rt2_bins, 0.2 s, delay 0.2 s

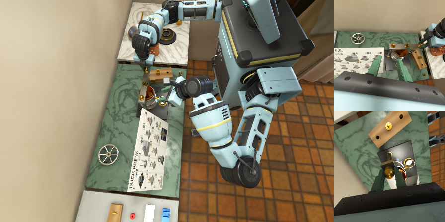R 507 -69 1035, 0 -1 -100, -96 30 0, 26. L 422 202 1198, 60 -28 -75, -42 -91 0, 42. Base. Camera 427 522 1801, -3 -37 -93, -100 8 0

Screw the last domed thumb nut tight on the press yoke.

0 128 128 128 128 128 131 164 128 128 128 128 128 128 158 128 128 128
